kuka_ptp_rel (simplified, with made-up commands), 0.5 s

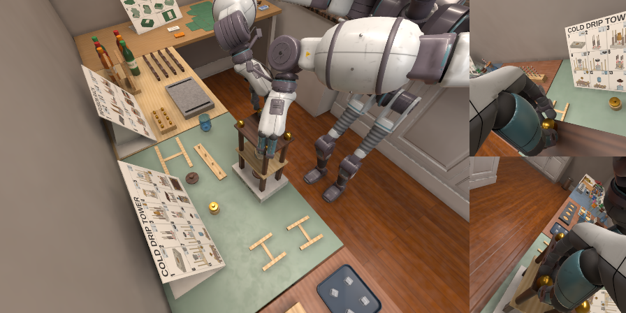R joints 127 48 -98 101 124 -64 -46, 674 -109 330, 0 -1 -100, -4 100 -1, 16, tips 21 40 153, 34 77 154, 9 75 154. L joints 139 22 -113 100 78 -91 116, 759 27 328, -1 1 -100, -74 -67 0, 16, tips 21 -40 152, 34 -75 154, 9 -76 153. Torso joints 468. Base. Camera 1063 317 861, -31 -49 -82, -81 58 -4

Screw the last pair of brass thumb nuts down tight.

R: PTP_REL {A1 10.22, A2 2.72, A3 -11.12, A4 11.81, A5 -26.84, A6 12.54, A7 53.98}
R: GRIP(0.0)
R: SET_thumb({thumb_x 2.5, thumb_y 13.1, thumb_z -6.8})
R: SET_index({index_x -1.0, index_y -7.5, index_z -3.3})
R: SET_middle({middle_x -0.4, middle_y -6.7, middle_z -3.0})
L: PTP_REL {A1 -1.90, A2 9.48, A3 2.57, A4 5.58, A5 -6.18, A6 20.21, A7 -33.85}
L: GRIP(0.0)
L: SET_thumb({thumb_x -0.4, thumb_y 0.0, thumb_z 0.7})
L: SET_index({index_x 0.2, index_y 1.9, index_z -0.4})
L: SET_middle({middle_x 0.5, middle_y 2.0, middle_z -0.3})
